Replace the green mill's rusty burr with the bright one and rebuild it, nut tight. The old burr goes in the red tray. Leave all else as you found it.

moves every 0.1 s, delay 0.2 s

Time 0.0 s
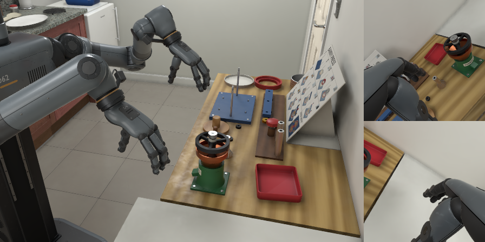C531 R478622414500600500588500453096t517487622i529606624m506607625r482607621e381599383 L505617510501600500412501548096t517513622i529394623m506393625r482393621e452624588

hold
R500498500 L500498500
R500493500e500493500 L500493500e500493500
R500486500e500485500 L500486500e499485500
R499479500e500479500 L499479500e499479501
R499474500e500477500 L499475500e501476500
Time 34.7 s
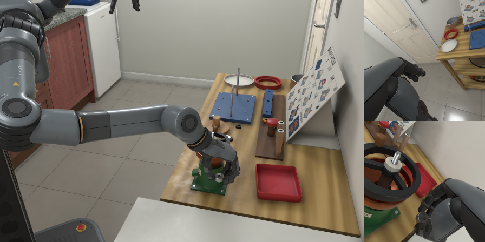C531 R525657431499600500598501518019t517529623i525563624m506564625r486559621e418592399 L440584634501600500411501454096t517513622i529394623m506393625r482393621e345591633

R500525500500500499500
R500515500t501509498i500495499
R500509499t501507499i500496499m500496499
hold
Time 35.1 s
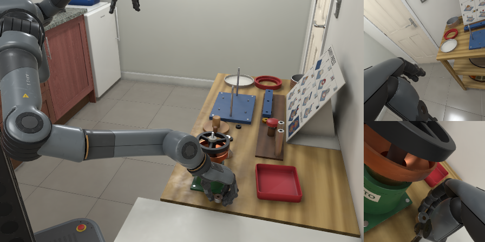C531 R525674431499600500598501517019t517529623i525563624m506564625r486559621e419601403 L440584634501600501411501454096t517513622i529394623m506393625r482393621e345591633

R500501500
Rt501509498m500497499
hold
Rt501507498i500497499
Rt500502500i500499500m500499500
R500500500t500499500i500501500m500501500
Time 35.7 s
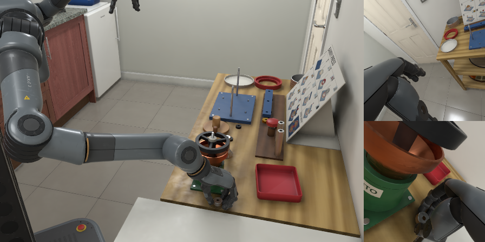C531 R525676431500600500598500517019t516528623i525563624m506564625r486559621e419602404 L440584634501600500411501454096t517513622i529394623m506393625r482393621e345591633

Rt500499500i500501500r500502500
Rt500498500i500502500m500502500r500503500
Rt500498500i500503500m500503500r500503500
Rt500495500i501506500m500507500r499507500
Rt501494500i501507500m500507500r499511500
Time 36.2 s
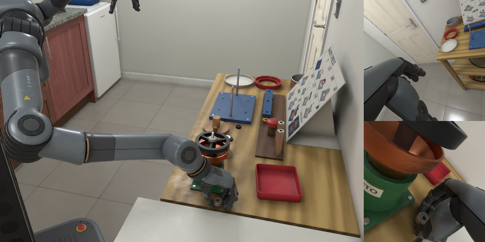C531 R525676431500600500598500517023t516525624i525565625m506566625r486561621e419602404 L440584634501600500411501454096t517513622i529394623m506393625r482393621e345591633

R500498500t501496500r499511500
R500494500i500503500
R499488500
R499476501
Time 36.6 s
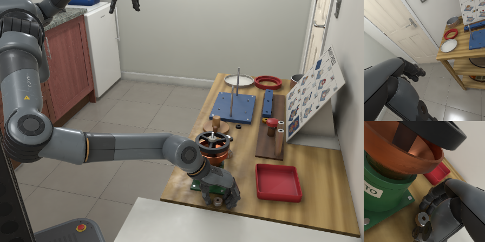C531 R525675431500600500598500517036t517520624i526572625m506573625r485572621e419602404 L440584634501600500411501454096t517513622i529394623m506393625r482393621e345591633

R499464500
R500456501e500474488
R499452501
R499450501
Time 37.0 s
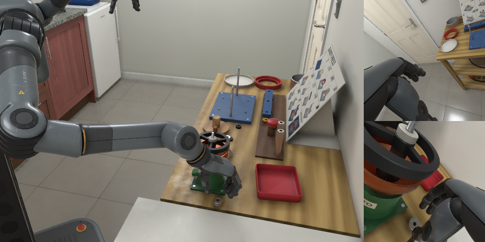C531 R525664431500600500599500517037t517520624i526573625m506573625r485574621e418597401 L440584634501600500411501454096t517513622i529394623m506393625r482393621e345591633

R499450501
R500451503
R499454509t500502500m500499500r500498500
R497466523t500501500i500499500
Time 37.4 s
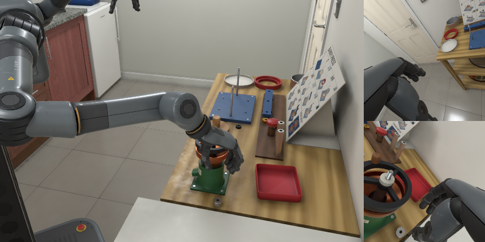C531 R525642431500600500599500517037t517520624i526573625m506573625r485574621e417586397 L440584634501600500411501454096t517513622i529394623m506393625r482393621e345591633

R496480538t500501500
R495491545e517491504
R495500545e518492505
R496511532e514498505
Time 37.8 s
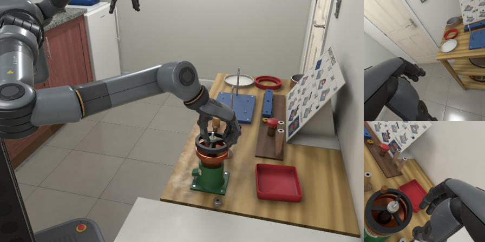C531 R524629443500600500599500517035t517521624i526572625m506572625r485572621e419582396 L440584634501600501411501454096t517513622i529394623m506393625r482393621e345591633

R498520518e508505504
R499520506e504506503
R500514501t500503500i500497500m500497500r500496500e501506502
R500508500t500505500i500495500m500494500r501494500e500504501
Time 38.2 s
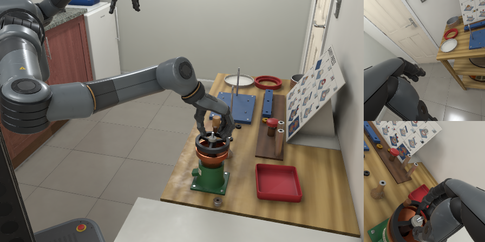C531 R523634456500600500599500517035t517521624i526572625m506572625r485572621e425580398 L440584634501600500411501454096t517513622i529394623m506393625r482393621e345591633

Rr501494500e501502501
R499501500t500504500i500495500m500494500r501494500
Rt500504500i500495500m500494500r501494500
Rt500504500i500495500m500494500r501494500
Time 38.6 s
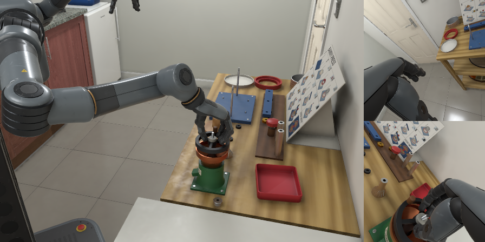C531 R523637456500600500599500517025t517526624i525568625m506567625r486566621e425582399 L440584634501600500411501454096t517513622i529394623m506393625r482393621e345591633

Rt500504500i500495500m500494500r501494500
Rt500505500i500495500m500499500r501494499
Rt500503499i500498499m500498499r500497499
Rt500507498i500497498m500497498
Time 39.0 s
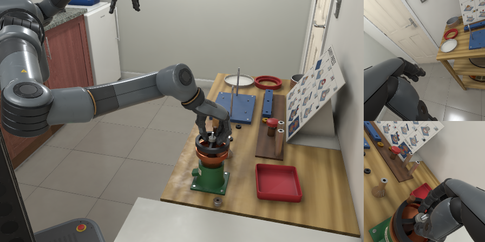C531 R523637455500600500599500517016t517529624i525563625m506561626r486558621e425582399 L440584634501600500411501454096t517513622i529394623m506393625r482393621e345591633

Rt501508497i500496498
hold
Rt501508498i500495499m500496499r500499500
hold
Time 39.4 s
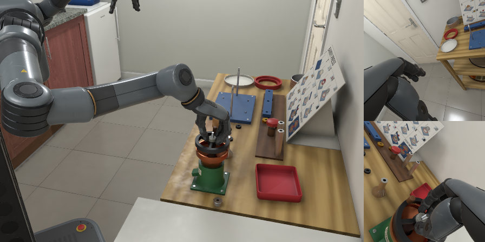C531 R523637455500600500599500517015t517530623i525562624m506561625r487556621e425582399 L440584634501600500411501454096t517513622i529394623m506393625r482393621e345591633

hold
R500494500
R500488500500499501500
R500480500
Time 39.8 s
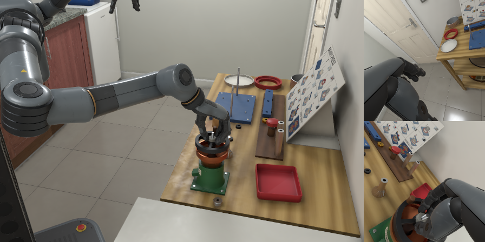C531 R523637455500600500599500517014t517531623i525562625m506561625r487555620e425582399 L440584634501600500411501454096t517513622i529394623m506393625r482393621e345591633

R500476498499500500500
R501481485
R503490470
R505497458
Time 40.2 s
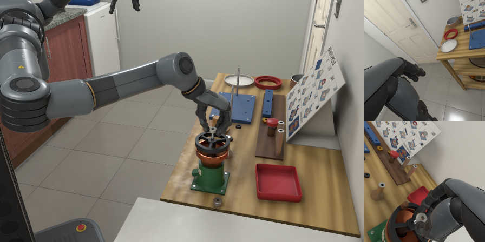C531 R523629455500600500598500518014t517530623i525562625m506561625r487555620e425579398 L440584634501600500411501454096t517513622i529394623m506393625r482393621e345591633

R506503453 L500499499
R505518459t501509498i500494499m500496498
R504534471500500500500t501511497i499493498m500495498
R502545485
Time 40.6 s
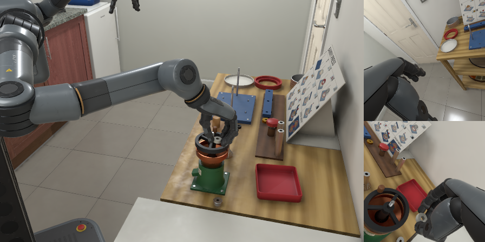C531 R525629437500600500598500517014t517530623i525562625m506561625r487555620e419581396 L440584634501600500411501454096t517513622i529394623m506393625r482393621e345591633

R501550496e500515504
R500551500e502518506
R500551500e502522508
R500548499e502524509
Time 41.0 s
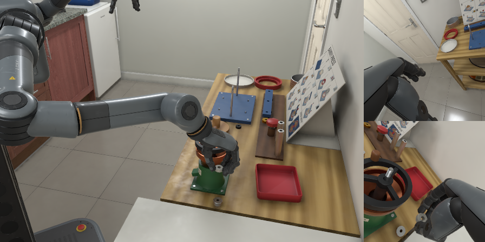C531 R525649431499600500598501518014t517530623i525561625m506560625r487555620e418586397 L440584634501600500411501454096t517513622i529394623m506393625r482393621e345591633

R500543499e501523510
R500531500500501499500e501517508
R500520500t501510497i500495498e501512506
R500512500t501509498
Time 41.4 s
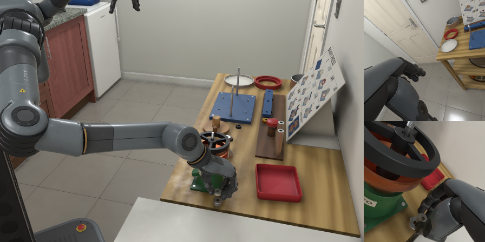C531 R525668431499600500598501518014t517530623i525561625m506560625r487555620e419596401 L440584634501600501411501454096t517513622i529394623m506393625r482393621e345591633

R500507500t501508499i500496499m500496499
R500503500t501508498
Rt501510498i500495499m500497499
Rt501511497
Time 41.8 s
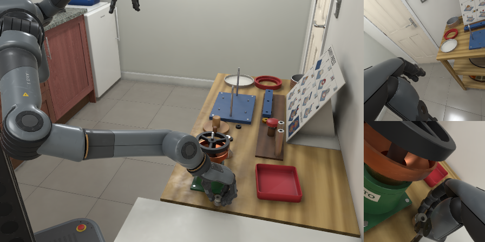C531 R525673431500600500599500517014t517530624i525562624m506560625r487555620e419599403 L440584634501600500411501454096t517513622i529394623m506393625r482393621e345591633

Rt502512496i500494498m500496498
Rt501509498i500495499m500497499
Rt500503500i500498500m500499500
R499501499t500499500i500501500m500501500r500501500
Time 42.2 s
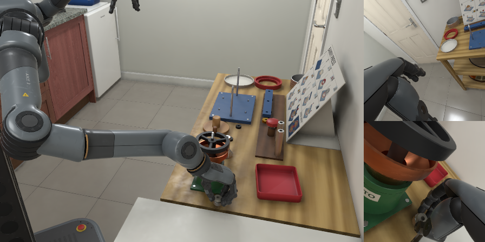C531 R525673431500600500599500517014t517531623i525562625m506560624r487555620e419599403 L440584634501600500411501454096t517513622i529394623m506393625r482393621e345591633

Rt500499500i500502500r500502500
Rt500499500i500502500m500503501r500503500
Rt500498500i500503500m500503501r500503500
Rt500495500i501505500m500508501r499507500
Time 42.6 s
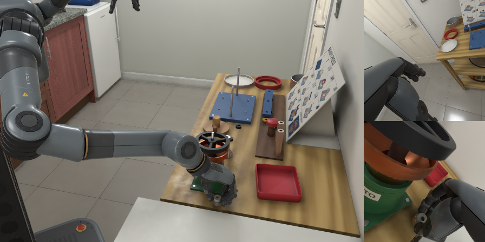C531 R525673431500600500599500517017t517528624i525563625m506561624r487556620e419599403 L440584634501600500411501454096t517513622i529394623m506393625r482393621e345591633

Rt500491500i501509500m500514500r499514500
R500499500t500494500m500514499r499512500
R500493501m500506500r499509500
R500485501t500501500i500500499m500498500r500503500
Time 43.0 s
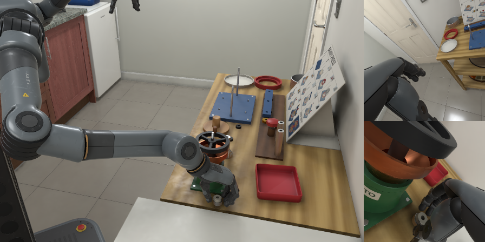C531 R525673431500600500599500517033t517522624i526571625m506572625r486567621e419599403 L440584634501600500411501454096t517513622i529394623m506393625r482393621e345591633

R500471501t500495500i500505500m500502500r499506500
R500459501499499500500t500490500i501510500m500508500r499511500
R499450501t500485500i501515500m500515500r499515500
R499447502499500500500t500483500i502517500m500517500r498517500
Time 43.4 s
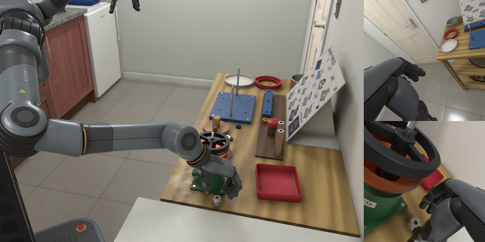C531 R525664431500600500599500517041t517518624i526575625m506576625r485575621e418596401 L440584634501600500411501454096t517513622i529394623m506393625r482393621e345591633

R499445503499500499500t500482500i502517500m500517500r499515500
R499448507t500482498i502516499m500517500r499514500
R497457520499500500500t500483495i502516496m500517497r498517498
R496469535t500487495i501512496m500513497r499515497e510487500
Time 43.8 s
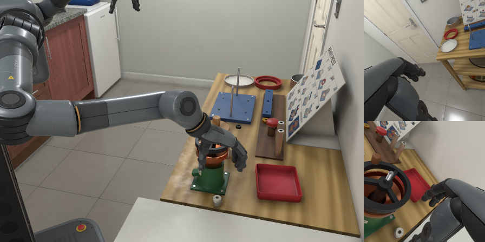C531 R525641432502600498598499517084t517496624i528597625m506597625r483596621e417586397 L440584634501600500411501454096t517513622i529394623m506393625r482393621e345591633

R495484545499500500500t500492496m500508497
R495499547i500503498
R496514534
R498524518
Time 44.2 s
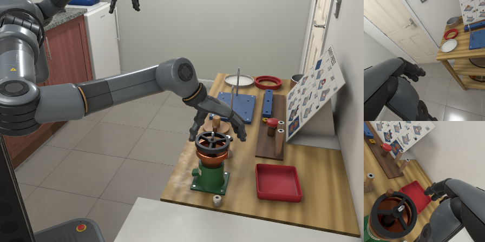C531 R523630447502600497599499517096t517482619i530611621m506613622r481612618e421580397 L440584634501600501411501454096t517513622i529394623m506393625r482393621e345591633

R499525507
R500518501t500502501i500499501m500497501r500497502
R499509500t500505503i500497503m500495503r501494503
R499504500i500496503m500495503
